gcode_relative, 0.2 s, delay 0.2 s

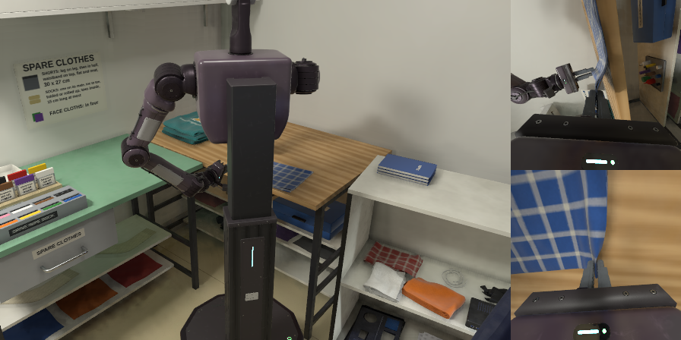R 563 -172 846, 6 -6 -100, 71 71 0, 6. L 423 -22 837, 70 -71 -3, 23 28 -93, 3. Base. Camera -1297 264 1661, 88 -21 -43, -22 -97 2

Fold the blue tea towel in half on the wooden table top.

T1 G91 G1 X-4.3 Y-4.4 Z11.6 A-0.3 B-1.1 C0.0 S6.4
T2 G91 G1 X-4.3 Y-5.1 Z12.7 A4.5 B-4.8 C0.0 S3.4
